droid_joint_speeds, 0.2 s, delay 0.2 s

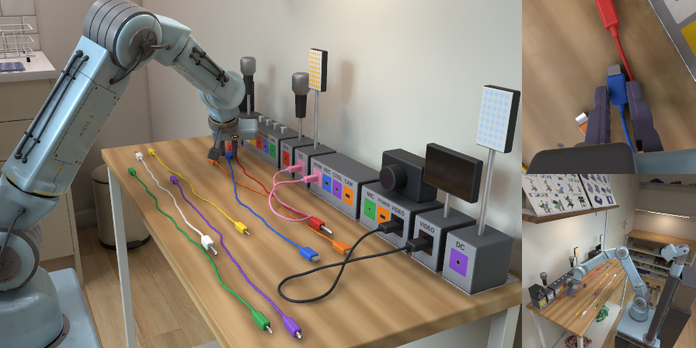R joints 9 30 40 100 -8 39 -55, 565 247 821, 20 45 -87, 91 -41 0, 17. Torso joints 281. Base. Camera 90 -912 1211, 42 84 -34, 90 -44 -1

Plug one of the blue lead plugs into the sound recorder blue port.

[0.20, -0.10, 0.10, 0.14, 0.07, 0.00, -0.12, 1.00, 0.000, 0.000, 0.000, 0.00]
